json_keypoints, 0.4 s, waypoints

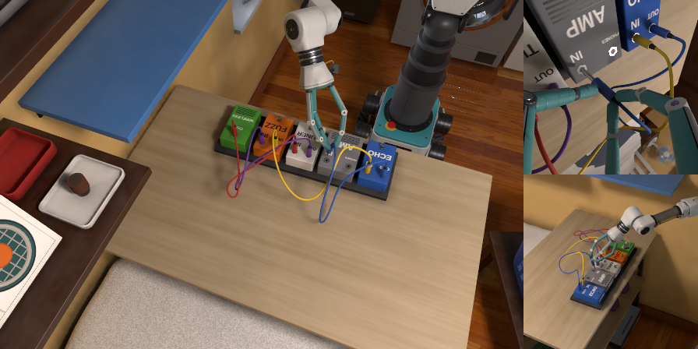R 645 -200 919, 50 45 -74, 55 49 67, 18, tips 0 -25 200, 9 8 202, -7 7 201. Base. Camera 1329 -92 1842, -49 -21 -84, -37 93 -2
{"arm": {"points": [584.8, -253.2, 1008.0, 634.2, -209.3, 906.0, 655.4, -190.3, 931.6], "thumb": [0.0, -24.7, 199.7], "index": [9.0, 8.0, 201.7], "middle": [-6.9, 7.0, 201.5]}, "base": [0.0, 0.0, 0.000]}

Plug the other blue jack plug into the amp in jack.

{"arm": {"points": [585.1, -253.2, 1008.4, 638.6, -205.4, 911.4, 651.5, -193.9, 927.0], "index": [-1.1, 5.5, 198.5], "middle": [2.8, 5.6, 198.5]}, "base": [-0.5, -0.1, 0.000]}
